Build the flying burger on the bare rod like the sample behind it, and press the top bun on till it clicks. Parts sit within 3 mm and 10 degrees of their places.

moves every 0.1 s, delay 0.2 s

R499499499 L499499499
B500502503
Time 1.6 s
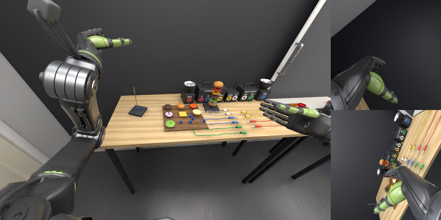C538 R591553329419489557548542577096t515488623i521606624m504606625r487607622l472604602e609606233 L458506354551489585586515451096t515512623i521394624m504394625r487393622l472396602e426583319 E516538

B501508512
B503516524
B504523536
B504530547
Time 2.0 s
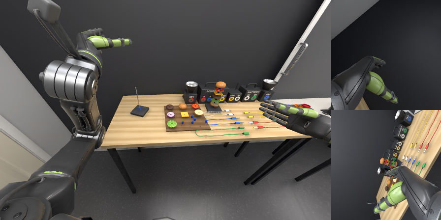C537 R591553329419488557548542577096t515488623i521606624m504606625r487607622l472604602e608606234 L458506354551489585586516451096t515512623i521394624m504394625r487393622l472396602e424583320 E516538

B505536555
B505541563
B505545569
B506548574
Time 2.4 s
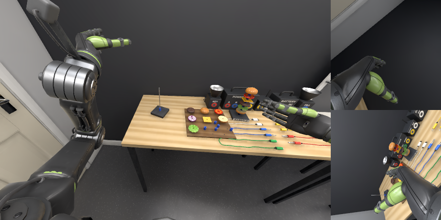C538 R591553329419489557548542577096t515488623i521606624m504606625r487607622l472604602e611606228 L458506354551489586586515451096t515512623i521394624m504394625r487393622l472396602e430583319 E516538

B506550576
B505550576
B505548575
B505545571
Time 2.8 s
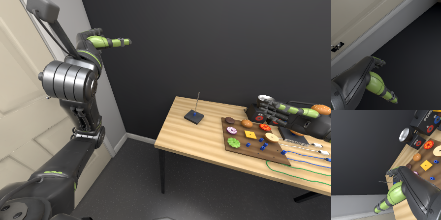C538 R591553329419489557548542577096t515488623i521606624m504606625r487607622l472604602e609606232 L458506353551489586586515451096t515512623i521394624m504394625r487393622l472396602e425583318 E516538

B505542566
B505538558
B505532549
B504526540
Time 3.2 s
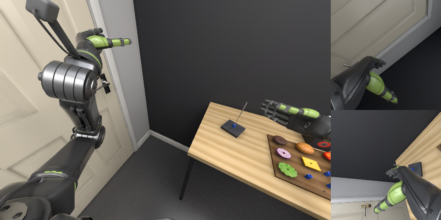C538 R591553328419489557548542577096t515488623i521606624m504606625r487607622l472604602e610606232 L458506353551489585586515451096t515512623i521394624m504394625r487393622l472396602e426583319 E516538

B503518529
B502511517
hold
hold
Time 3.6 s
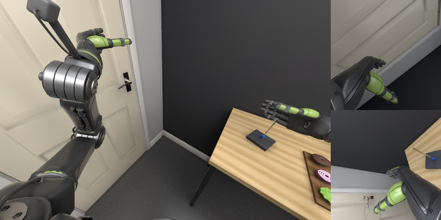C538 R591553328419489557548542577096t515488623i521606624m504606625r487607622l472604602e610606232 L458506353551489585586515451096t515512623i521394624m504394625r487393622l472396602e427583319 E516538

hold
hold
hold
hold
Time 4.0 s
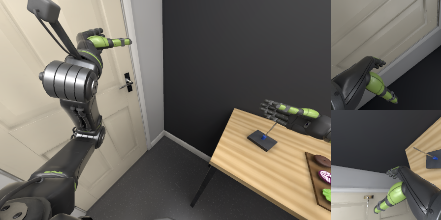C538 R591553329419488557548542577096t515488623i521606624m504606625r487607622l472604602e609606233 L458506354551489585586515451096t515512623i521394624m504394625r487393622l472396602e425583319 E516538

E490499
E467497
E435493
E402490
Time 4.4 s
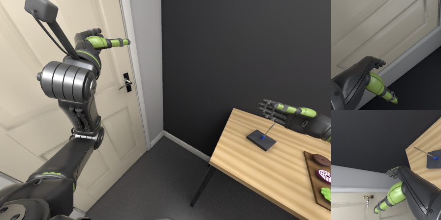C537 R587553333416489553545542579096t515488623i521606624m504606625r487607622l472604602e609606238 L453506352547489588588515455096t515512623i521394624m504394625r487393622l472396602e422583316 E513538

E377487
E361486
E356485
E363486
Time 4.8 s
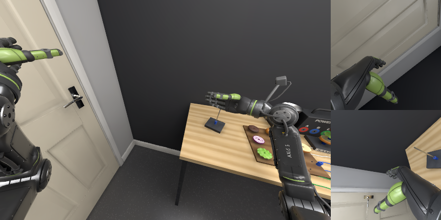C535 R528554361401489509503542591096t515488623i521606624m504606625r487607622l472604602e592607287 L401507316501489599599515501096t515512623i521394624m504394625r487393622l472396602e390584270 E486535

E383488
E413491
E448494
hold
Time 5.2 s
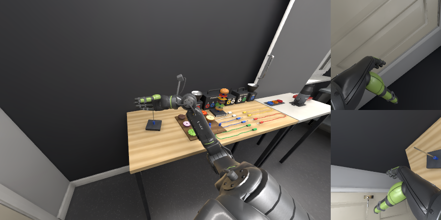C531 R456555357411489456456542579096t515488623i521606624m504606625r487607622l472604602e549609327 L370508253450489586584515551096t515512623i521394624m504394625r487393622l472396602e384585208 E455532

hold
hold
hold
hold
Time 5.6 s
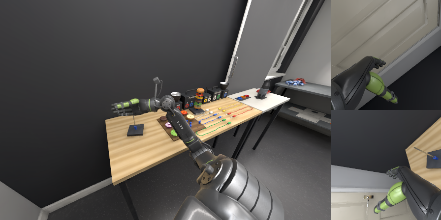C531 R445555353415489449449542575096t515488623i521606624m504606625r487607622l472604602e540609331 L368509242443489581580515559096t515512623i521394624m504394625r487393622l472396602e386586198 E450531

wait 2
Ri499500500m500493500r500499500
Ri497500500m500467494r500480501l501492504
Ri495500500m501445473r501448487l503463506
Ri495500500m502449457r502438457l507439486
Rm502473461r502459447l506447460
Rm501492478r502486461l505474456
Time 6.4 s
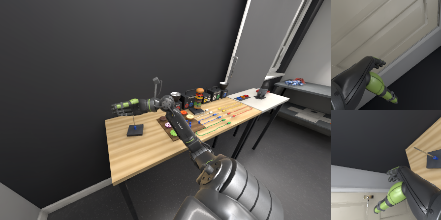C531 R445555353415489449449542575079t515488623i517605624m504560609r488567616l474579609e540609331 L368509242443489581580515559096t515512623i521394624m504394625r487393622l472396602e386586198 E450531

Rm500497492r501498487l501496474
Rm500499495r500500498l500500491
Rr500500498
Rr500501497l500500498
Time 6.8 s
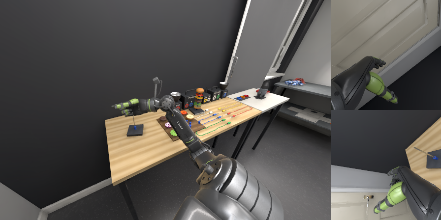C531 R445555353415489449449542575071t515488623i515605624m506543578r490539569l479539564e540609331 L368509242443489581580515559096t515512623i521394624m504394625r487393622l472396602e386586198 E450531

Rr500500498l500500498
Rr500500499
Rl500500498
hold
hold
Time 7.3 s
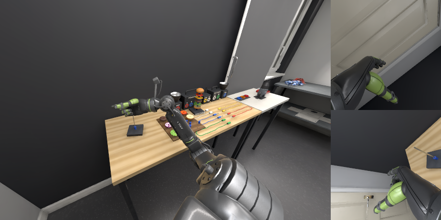C531 R445555353415489449449542575072t515488623i515605624m506543575r490540566l478539560e540609331 L368509242443489581580515559096t515512623i521394624m504394625r487393622l472396602e386586198 E450531

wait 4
R500496498498499501500
R498491496496499503500e500498502
R496487493493498505500e501496504
R496483491491497506500e500495505
R496479491488496507500e500493505
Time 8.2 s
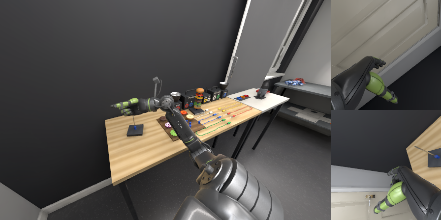C531 R444553352416484449447544573072t515488623i515605624m506543575r490540566l478539560e540608332 L368509242443489581580515559096t515512623i521394624m504394625r487393622l472396602e386586198 E450531

R495475490484495509500e500492506
R495473489481493510500e500491507
R496471488478492510500e500490508
R497467489474491510500e501488509
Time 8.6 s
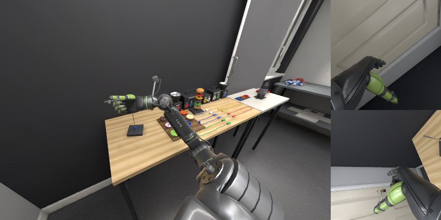C531 R442543348423463449437550559072t515488623i515605624m506543575r490540566l478539560e540605334 L368509242443489581580515559096t515512623i521394624m504394625r487393622l472396602e386586198 E450531

R497467491471490510500e501487509
R498466494468488510500e501486510
R499468497465487509500e502485510
R500469501461486507500e503484509
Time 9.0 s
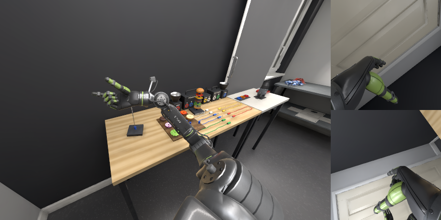C531 R441528345438432461422557526072t515488623i515605624m506543575r490540566l478539560e540599339 L368509242443489581580515559096t515512623i521394624m504394625r487393622l472396602e386586198 E450531

R500471506457485507500e503483509
R500476512455484507500e504482509
R499481518453484506500
R499486523451484505500
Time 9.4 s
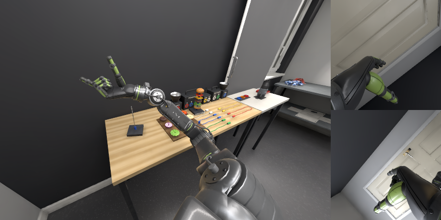C531 R441514349452412498415546474072t515488623i515605624m506543575r490540566l478539560e542591343 L368509242443489581580515559096t515512623i521394624m504394625r487393622l472396602e386586198 E450531

R499493527448484506500
R499499532446486506500
R500507536445488507500
R502514539444490509500e509482504
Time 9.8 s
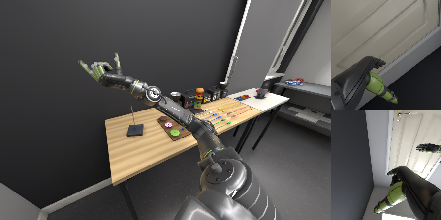C531 R440510362454428552425500434072t515488623i515605624m506543575r490540566l478539560e545582346 L368509242443489581580515559096t515512623i521394624m504394625r487393622l472396602e386585198 E450531

R504522541444492511500e510481503
R509528542444496513500e512480502
R514534542444500515500e512481501
R520539540446505517500e513482500
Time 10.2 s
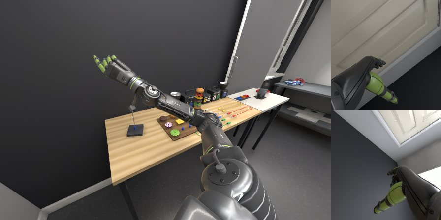C531 R441520382451482585439437452072t515488623i515605624m506543575r490540566l478539560e550574347 L368509242443489581580515558096t515512623i521394624m504394625r487393622l472396602e386586198 E450531

R526542537448510518500e514484499
R532545534450514520500e514485498
R537546529454518521500e514486497
R543546524458523520500e513487497
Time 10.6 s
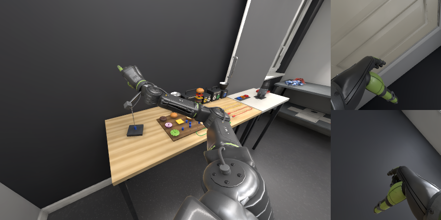C531 R451541399456540580461411523072t515488623i515605624m506543575r490540566l478539560e556566347 L368509242443489581580515559096t515512623i521394624m504394625r487393622l472396602e386586198 E450531

R547545519462526519500e511487497
R551543513466529519500e512490496
R553540507470531517500e511490496
R554538502474533515500e512494495
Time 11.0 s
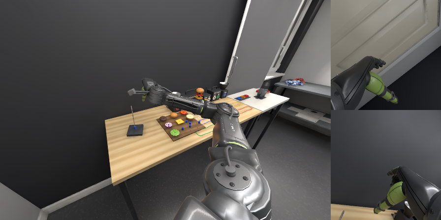C531 R471563409463571560506437578072t515488623i515605624m506543575r490540566l478539560e562560345 L368508242443489581580515559096t515512623i521394624m504394625r487393622l472396602e386585198 E450531

R553533497478533513500e510495496
R551530492481532510500e509495496
R549526488484531508500e509496496
R545522486487529506500e508497497
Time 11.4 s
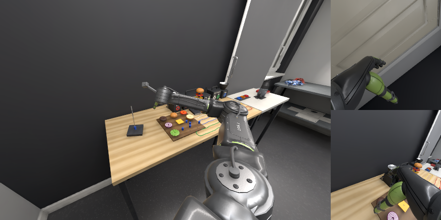C531 R495580409471583547557475579072t515488623i515605624m506543575r490540566l478539560e567558342 L368509242443489581580515558096t515512623i521394624m504394625r487393622l472396602e386586198 E450531

R540518484490527504500e507498497
R535513484491524502500e506498498
R529510485493520501500e505498497
R524507486495517501500
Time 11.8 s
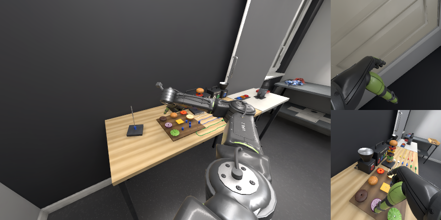C531 R515590403482589541587494550072t515488623i515605624m506543575r490540566l478539560e571557340 L368509242443489581580515559096t515512623i521394624m504394625r487393622l472396602e386586198 E450531

R520505487496513500500
R515503490497510499500
R509501493498506500500
R503500496499503500500
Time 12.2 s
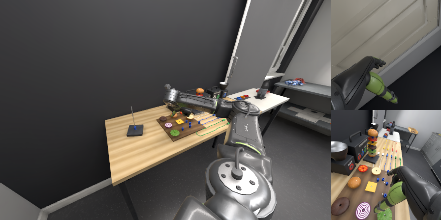C531 R525595397491592538596498528072t515488623i515605624m506543575r490540566l478539560e573556339 L368509242443489581580515559096t515512623i521394624m504394625r487393622l472396602e386586198 E450531

R501499498
hold
hold
hold
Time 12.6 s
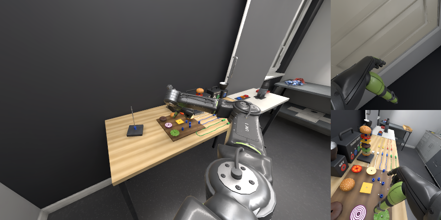C531 R527595396493593537597498524072t515488623i515605624m506543575r490540566l478539560e573556339 L368509242443489581580515559096t515512623i521394624m504394625r487393622l472396602e386586198 E450531

hold
R500497498
R500497497
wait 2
R500498499
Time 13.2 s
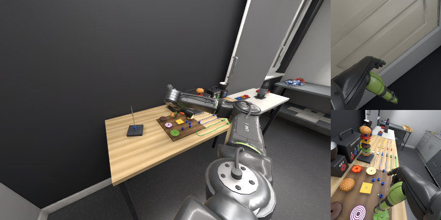C531 R527595396493593537597498524072t515488623i515605624m506543575r490540566l478539560e573556339 L368509242443489581580515559096t515512623i521394624m504394625r487393622l472396602e386586198 E450531

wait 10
R506501505t500504502i500492502
R513505513
R522510523t500506501
R529513531t500504501
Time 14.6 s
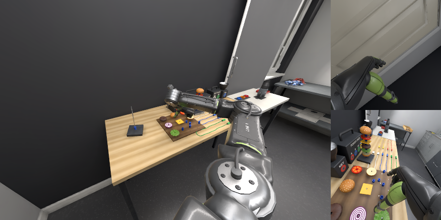C531 R530596399493593537597498524066t515490624i515599625m506543575r490540566l478539560e575556338 L368509242443489581580515558096t515512623i521394624m504394625r487393622l472396602e386586198 E450531

R532513534500500500500t500513503i500487502m500500498r500500498l500501499
R531513533t500503500i500499500m500500499r500500499l500501500
R524510525t500510502i500488501m500500499l501500499
R517506517t501526501i502473499m500500497r500501498l501500498
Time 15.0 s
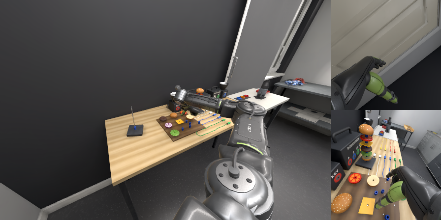C531 R543602413493593536597498524051t515501626i515591627m506543574r490540565l478539559e576556337 L368509242443489581580515558096t515512623i521394624m504394625r487393622l472396602e386586198 E450531

R509502508t500500499i500499500m500500501r500500501l501500500
Rt500509499i500494500m500500499r500500499l500500499
Rt499484497i499520498m500500502r500500502l500500502
Rt500486498i500516498r500500501l500500501
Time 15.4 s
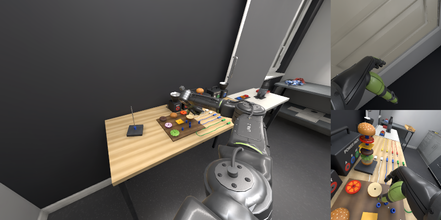C531 R548605418493593536597498524038t515510627i515582627m506543573r490540565l479539559e576556337 L368509242443489581580515558096t515512623i521394624m504394625r487393622l472396602e386586198 E450531

Rt500486498i500515498
hold
hold
hold
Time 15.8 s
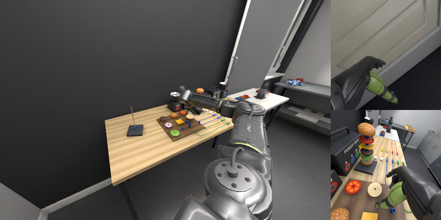C531 R548605418493593536597498524058t515497624i515597625m506543574r490540566l479539559e576556337 L368509242443489581580515559096t515512623i521394624m504394625r487393622l472396602e386586198 E450531

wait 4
R499509506t500506500i500494500
R499519513
R499523513t500505500i500494500
R499521510t500505500i500494500
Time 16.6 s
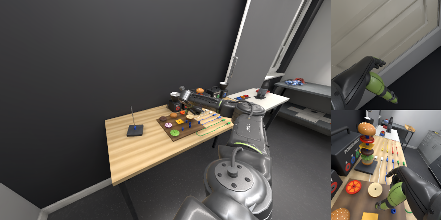C531 R547608420493593536597498524054t515500624i515593625m506543574r490540566l479539559e574557338 L368509242443489581580515559096t515512623i521394624m504394625r487393622l472396602e386586198 E450531

R500517506t500505500i500494500
R500512503t500505500i500494500
R500507501t500505500i500495500
R500503500t500505500i500494500
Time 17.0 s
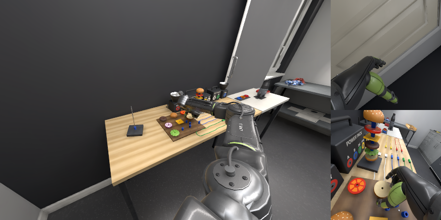C531 R547617425493593536597498524044t515506624i515586625m506543574r490540566l479539559e570560340 L368509242443489581580515558096t515512623i521394624m504394625r487393622l472396602e386586198 E450531

Rt500504500i500495500
Rt500504500i500495500
Rt500499500i500499500
Rt500504500i500495500r500500499
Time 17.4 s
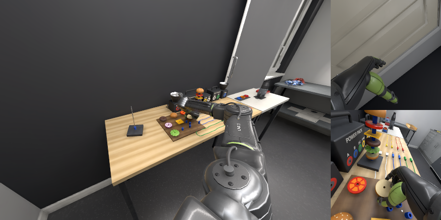C531 R547619425493593536597498524036t515511624i515579625m506543574r490540566l479539559e570560341 L368509242443489581580515559096t515512623i521394624m504394625r487393622l472396602e386586198 E450531

Rt500510499i500490499m500500497r500500497l500500498
Rt501515499i501486498
Rm500500497r500500497l501500497
Rt501516499i502485498m500500497r500500497
Rt501516498m500500497r500500497l501501498
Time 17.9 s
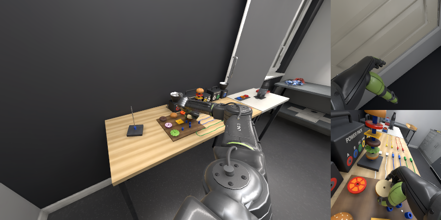C531 R547619425493593536597498524034t515512624i515578625m506543571r490540563l479539557e570560341 L368509242443489581580515559096t515512623i521394624m504394625r487393622l472396602e386586198 E450531

Rm501500497r500500497l500500498
R500497498m501500497r500500497l500500498
R500490498
R498481498m500500497r500501498l500501498
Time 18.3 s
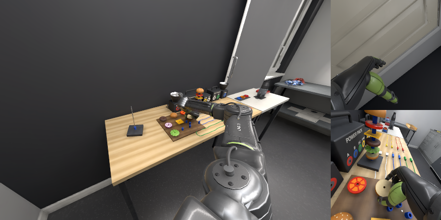C531 R547619425493593536597498524033t515513624i515578625m507543567r490540560l479539554e570560341 L368509242443489581580515559096t515512623i521394624m504394625r487393622l472396602e386586198 E450531

R491473495500498500500
R481468492500494500500
R470469488501490500500m500501498r499501499l500501498
R462473484501487500500
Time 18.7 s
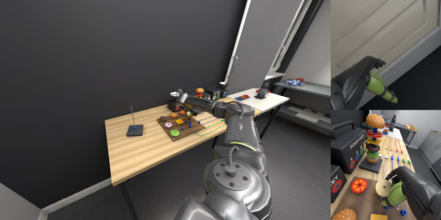C531 R543608424491593536596498528033t515513624i515578625m507543564r491541558l479540553e571558340 L368509242443489581580515559096t515512623i521394624m504394625r487393622l472396602e386586198 E450531

R458477482500484500500
R458480482500482500500m500501499r500501499
R460482484500482500500
R462482484500483500500
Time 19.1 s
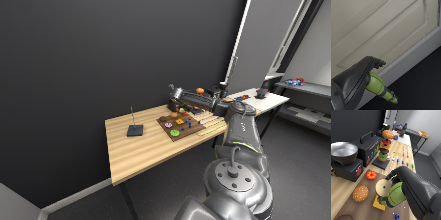C531 R525598417483593534587498549034t515513624i515578625m507545563r490542557l478541551e571558340 L368509242443489581580515559096t515512623i521394624m504394625r487393622l472396602e386586198 E450531

R463483484500483500500
R464482485500482500500
R465481486500482501500e495496504
R466481486500482501500e493496505
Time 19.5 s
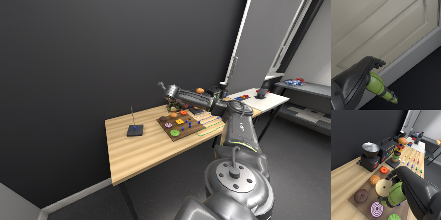C531 R508591410475593528571498571034t515513624i515578625m507545562r490542556l478541551e568558342 L368509242443489581580515559096t515512623i521394624m504394625r487393622l472396602e386586198 E450531

R466479486500482500500e491498506
R466478486500482500500e489498506
R465476486500482500500
R465475486500483500500
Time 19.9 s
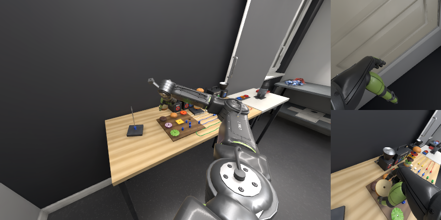C531 R492583404469593520549498587034t515513624i515578625m507545562r490542556l478541551e564556344 L368509242443489581580515559096t515512623i521394624m504394625r487393622l472396602e386586198 E450531

R462474485500483500500
R460473484500483501500
R460475483500485501500
R463479484500488500500
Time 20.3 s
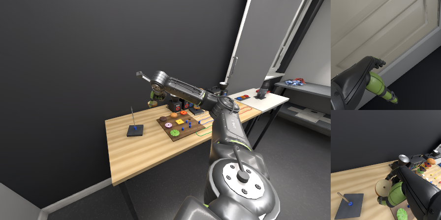C531 R475572398465593510524498597034t515513624i515578625m507545562r490542556l478541551e555555348 L368509242443489581580515559096t515512623i521394624m504394625r487393622l472396602e387586198 E450531

R471484488501492500500
R480489491501495501500e485495503
R491494495e494495501
hold
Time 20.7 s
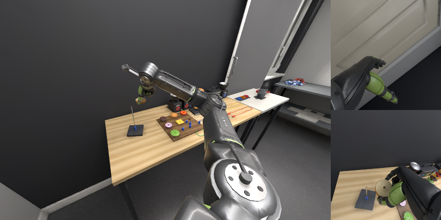C531 R462566393463593506511498599034t515513624i515578625m507545562r490542556l478541551e546553350 L368509242443489581580515559096t515512623i521394624m504394625r487393622l472396602e387586198 E450531

hold
R500499499
hold
hold
